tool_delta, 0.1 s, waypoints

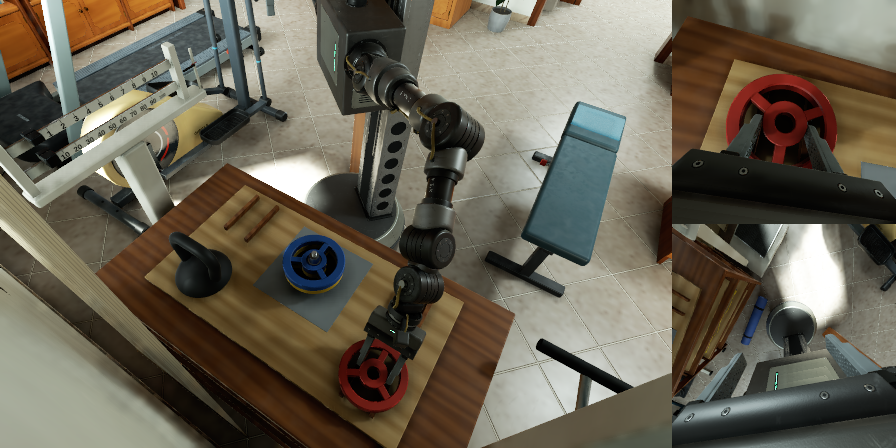R -175 465 1131, 0 100 0, -26 0 97, 110. L 113 807 239, -33 79 -52, -84 0 54, 60. Base. Camera 854, 3 79 61, 100 -4 0

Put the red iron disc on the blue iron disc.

R500500500 L499500500500500500490 B501500500
